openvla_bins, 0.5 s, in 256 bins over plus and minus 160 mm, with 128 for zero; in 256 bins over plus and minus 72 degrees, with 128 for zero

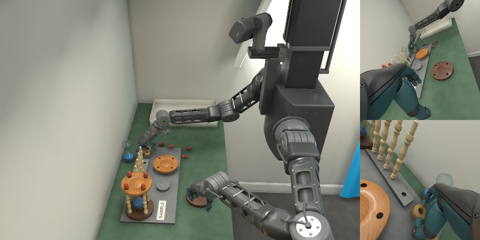R -180 181 1799, 0 83 56, -94 20 -29, 18, tips 17 23 106, 17 69 107, 6 44 68, -10 41 60. L 87 325 1321, 1 82 57, 53 48 -70, 66, tips 15 -7 124, 21 -87 126, 4 -88 125, -12 -88 122. Base. Camera 1184, -1 -83 -56

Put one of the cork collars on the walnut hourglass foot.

198 153 52 129 124 125 9 128 128 128 128 128 128 128 129 125 128 129 126 128 128 128 128 128 128 176 128 128 128 128 128 128 128 128 128 128 128 128 128 128 128
